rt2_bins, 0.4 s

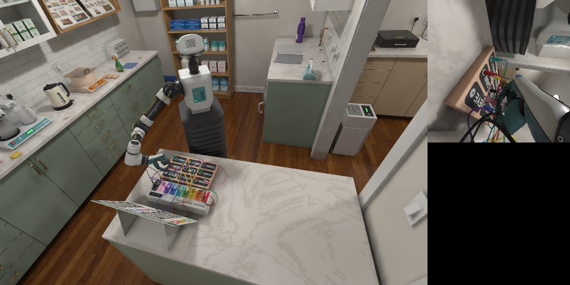R 441 -298 965, 54 58 -61, -73 69 1, 0, tips 16 38 107, 19 53 109, 7 45 63, -11 43 56, -22 42 51. Base. Camera 1305 -138 1898, -73 11 -68, 24 97 -9

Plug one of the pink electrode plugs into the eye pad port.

0 129 125 125 126 128 125 255 128 123 132 127 133 132 128 128 128 128 128 128 128 128 128 128 128 128
